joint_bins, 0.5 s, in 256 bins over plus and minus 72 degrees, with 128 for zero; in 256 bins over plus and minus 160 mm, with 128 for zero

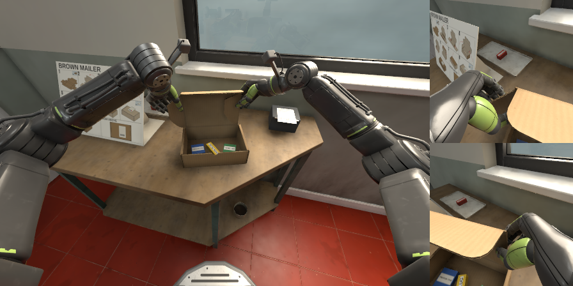R joints 78 35 -58 80 83 -60 43, 619 -83 171, -7 63 -77, 99 14 3, 0, tips 13 44 121, 19 58 125, 4 57 124, -12 53 121, -28 55 109. L joints 88 32 -66 99 49 -103 110, 580 134 184, 29 -32 -90, -68 -74 4, 25, tips 15 -26 124, 21 -68 124, 4 -65 124, -13 -63 121, -27 -67 109. Torso joints 266. Base. Head 0 44. Camera 105 -1 460, 72 0 -69, 0 -100 0

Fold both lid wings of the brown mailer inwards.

128 128 128 128 128 128 128 0 128 128 128 128 128 128 128 128 128 128 128 128 128 128 128 128 128 128 128 128 128 128 67 128 128 128 127 132 129 128 132 129 129 122 127 128 127 128 128 128 128 128 128 128
